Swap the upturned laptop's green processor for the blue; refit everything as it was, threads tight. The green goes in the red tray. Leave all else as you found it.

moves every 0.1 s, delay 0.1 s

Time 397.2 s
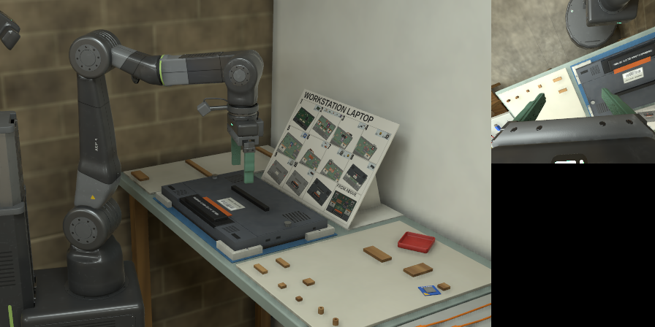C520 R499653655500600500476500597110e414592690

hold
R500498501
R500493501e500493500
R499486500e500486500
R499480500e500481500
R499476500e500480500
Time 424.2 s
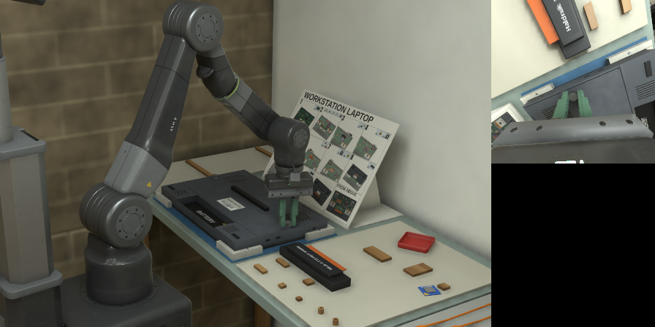C520 R528698682500600500404500471016e473569655

R499499499500440500500
R499499499500440500500
R499499499500440500500
R499499499500440500500
R499499499500445500510
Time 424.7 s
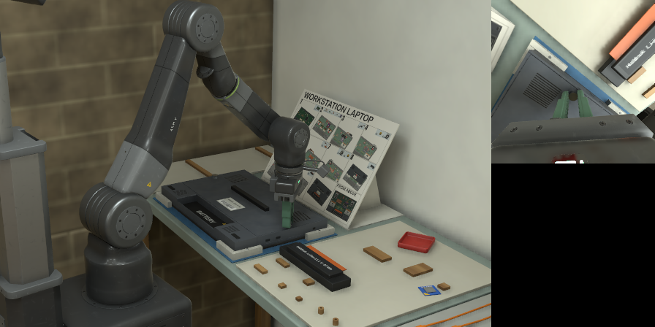C520 R528698682500600500485500401016e473569655

R499499499500465500500
hold
hold
R500500500500504500500
R500500500500525500500
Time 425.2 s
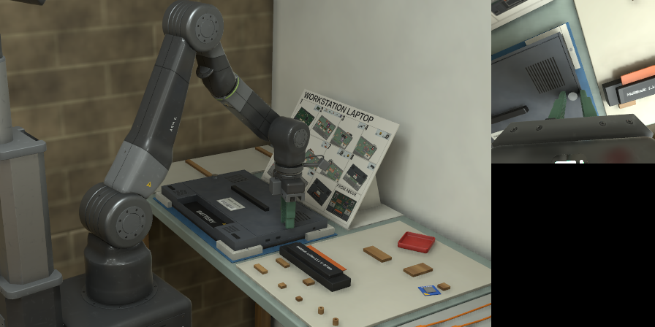C520 R528698682500600500526500404026e473569655

R499499500500547500500
R499499499500558499500
R499499499500560499500
R499499499500560500500
R499500500500560500500
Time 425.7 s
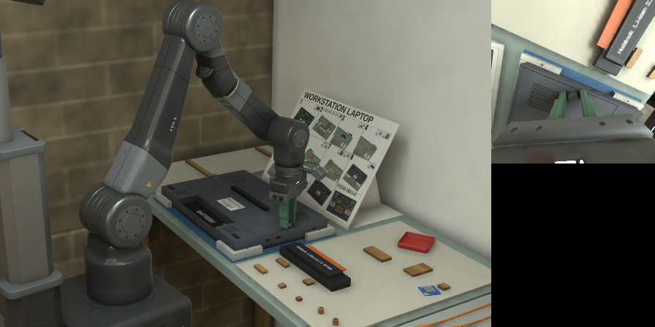C520 R528698682500600500439500420026e473569655

R500500500500560500500
R499499499500560500500
R499499499500560500500
R499499499500560500500
R499500499500560500500
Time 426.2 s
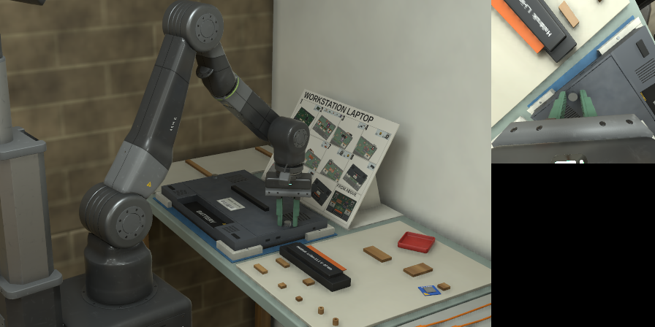C520 R528698682500600500402500520026e473569655

R499499499500560500500
R499499500500560500500
R500499500500560500500
R500500499500560500500
R499500499500560500500
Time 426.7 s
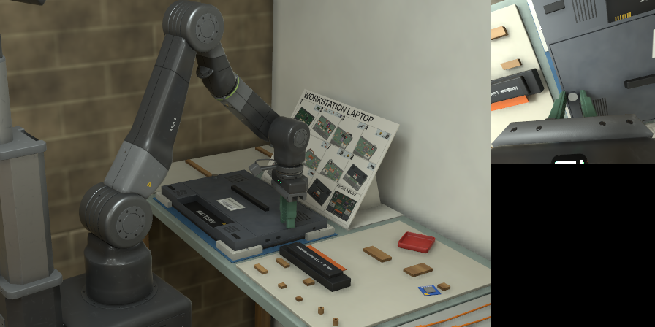C520 R528698682500600500475500597026e473570655

R499499499500559500500
R499499500500559500500
R499499500500560499500
R499500500500560499500
R499499499500560500500
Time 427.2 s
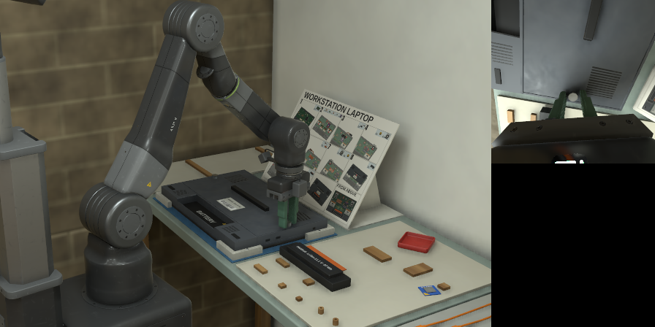C520 R528698682500600500576500565026e473570655

R499499499501560500500
R500499499500560500500
R499499499500556500473
R499500499500535500500
R499500500500513499500
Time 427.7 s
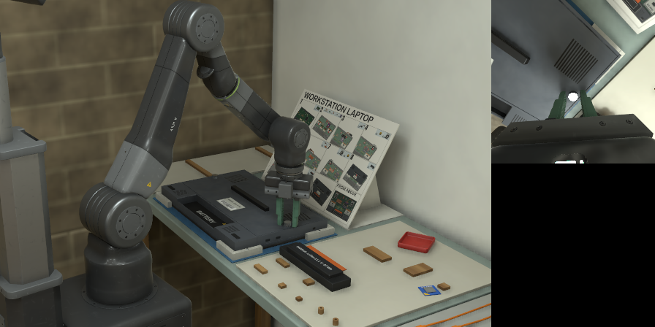C520 R528698682499600500594501466026e473570655

hold
R499499500
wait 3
R499499500500475500500
R499499500500450500500
R499499500500440500500
